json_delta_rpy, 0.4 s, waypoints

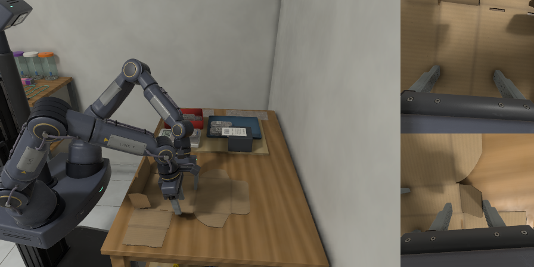R 559 -64 60, 17 7 -98, 12 -99 -4, 57. L 523 81 17, 5 -35 -94, -99 -14 0, 102. Base. Camera 791 -771 741, -19 85 -48, 98 22 0

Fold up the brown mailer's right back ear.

{"right": {"position": {"x": 4.0, "y": -26.3, "z": -5.7}, "rotation": {"roll": 11.5, "pitch": 1.9, "yaw": 0.3}, "grip": 0.47}, "left": {"position": {"x": -3.3, "y": -2.7, "z": -19.2}, "rotation": {"roll": 0.5, "pitch": 0.0, "yaw": 0.7}, "grip": 0.93}, "base": {"forward": 0.0, "left": 0.2, "turn_left": 0.0}}
